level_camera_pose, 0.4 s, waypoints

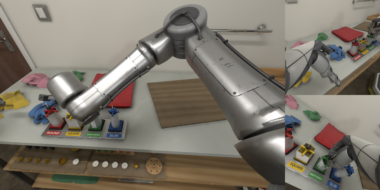R -218 414 397, -5 100 4, 4 -4 100, 17, tips 16 33 134, 26 66 136, 7 66 135, -12 47 60. L -621 390 354, 48 87 -15, -30 0 -96, 104, tips 9 10 133, 25 -112 135, 7 -113 135, -11 -113 131. Base. Head -15 40. Camera 536, 0 64 77, 100 0 0
R445603349495600504504496600017t500500500i500500500m500500500r500500500 L345597339548587485470500404104t500500500i500500500m500500500r500500500 B500500500 E500500

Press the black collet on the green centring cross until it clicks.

R445603349495600504504496600028t499495500i500508500m500507500r501497510
